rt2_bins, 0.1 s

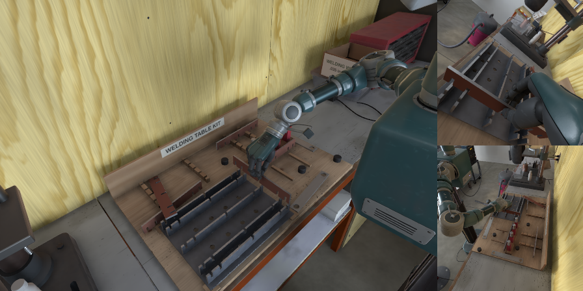R 413 -26 123, 1 15 -99, 9 98 15, 1, tips 15 40 124, 24 55 125, 6 55 125, -10 42 57, -21 38 54. Base. Camera 31 489 749, 58 -53 -62, -70 -71 -6

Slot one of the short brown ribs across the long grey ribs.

0 128 128 127 128 129 129 254 128 128 128 128 128 128 128 128 128 128 128 128 128 128 128 128 128 128
